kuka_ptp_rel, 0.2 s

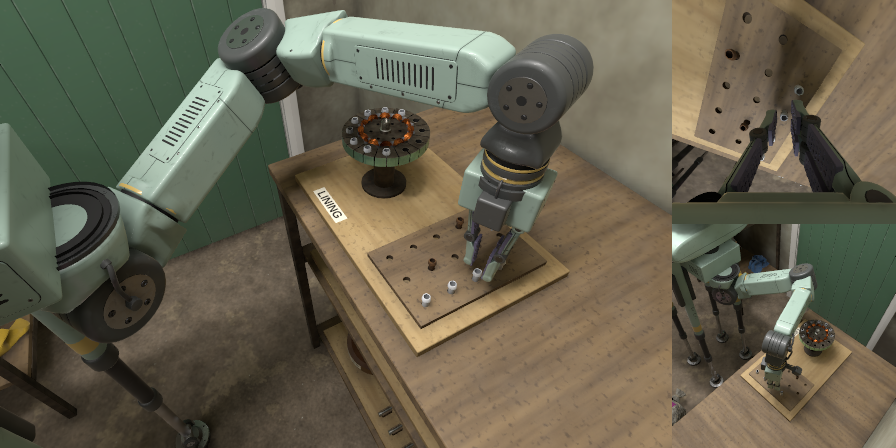R joints -31 113 79 99 66 97 -96, 670 -190 65, 0 0 -100, 41 -91 0, 18. Torso joints 451. Base. Camera 354 -401 501, 30 62 -73, 87 -49 -6

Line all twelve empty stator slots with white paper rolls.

PTP_REL {A1 0.06, A2 -0.11, A3 0.16, A4 0.01, A5 0.13, A6 -0.13, A7 0.01}
